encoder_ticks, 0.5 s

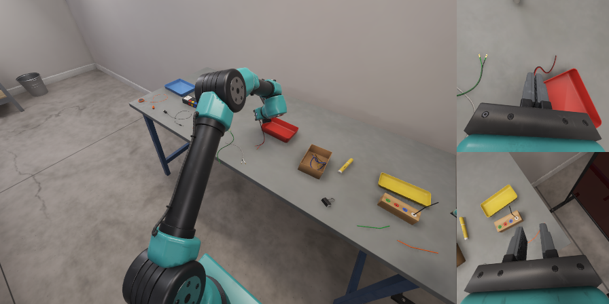R joints -2 20 112 90 -33 93, 593 -307 1025, 64 -30 -71, -41 -91 1, 26. L joints 10 50 67 104 -47 89, 788 447 911, 39 59 -71, 83 -56 -1, 2. Camera 33 50 1503, 55 44 -72, 62 -78 0
2030,2276,3323,3073,1677,3107,26,2164,2617,2808,3231,1511,3063,2

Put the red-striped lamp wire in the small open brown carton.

2030,2276,3323,3073,1677,3107,26,2148,2546,2837,3289,1550,2932,5
